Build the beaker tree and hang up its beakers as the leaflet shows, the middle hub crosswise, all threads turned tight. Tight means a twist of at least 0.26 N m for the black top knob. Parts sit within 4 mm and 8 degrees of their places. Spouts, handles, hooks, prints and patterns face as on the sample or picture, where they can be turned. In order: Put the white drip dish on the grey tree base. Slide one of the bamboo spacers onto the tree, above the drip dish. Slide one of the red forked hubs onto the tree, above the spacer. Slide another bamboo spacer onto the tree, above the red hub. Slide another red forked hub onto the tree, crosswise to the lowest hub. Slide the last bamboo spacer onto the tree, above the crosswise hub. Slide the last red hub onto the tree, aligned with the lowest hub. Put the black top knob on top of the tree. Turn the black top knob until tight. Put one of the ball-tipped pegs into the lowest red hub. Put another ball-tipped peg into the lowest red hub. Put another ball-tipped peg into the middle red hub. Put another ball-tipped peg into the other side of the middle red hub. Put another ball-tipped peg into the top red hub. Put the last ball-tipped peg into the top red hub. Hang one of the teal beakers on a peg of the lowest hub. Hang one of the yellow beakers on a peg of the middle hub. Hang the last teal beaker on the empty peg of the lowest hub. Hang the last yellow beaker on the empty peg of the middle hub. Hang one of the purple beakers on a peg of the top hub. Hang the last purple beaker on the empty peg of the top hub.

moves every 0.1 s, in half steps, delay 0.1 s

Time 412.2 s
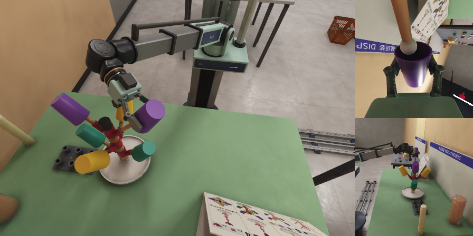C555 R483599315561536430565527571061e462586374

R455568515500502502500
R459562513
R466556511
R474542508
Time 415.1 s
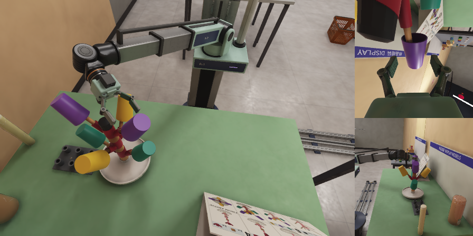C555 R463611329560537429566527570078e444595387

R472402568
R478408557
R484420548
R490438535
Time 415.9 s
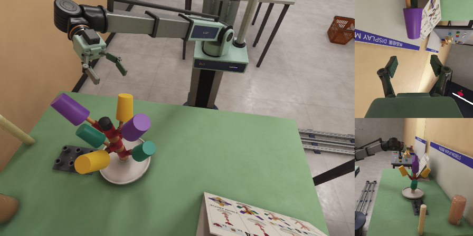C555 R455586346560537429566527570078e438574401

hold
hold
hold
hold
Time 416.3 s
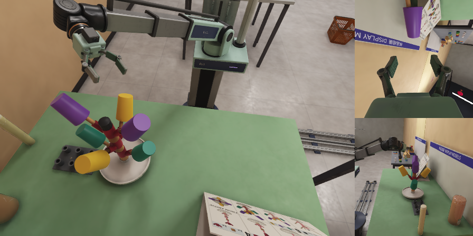C555 R455586346560537429566527570078e438574401

hold
hold
hold
hold
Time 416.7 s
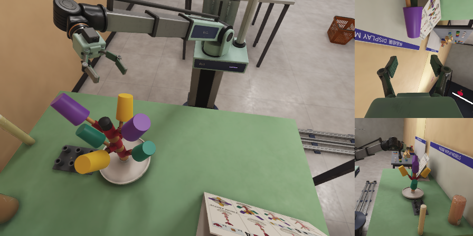C555 R455586346561537429566527570078e438574401

done
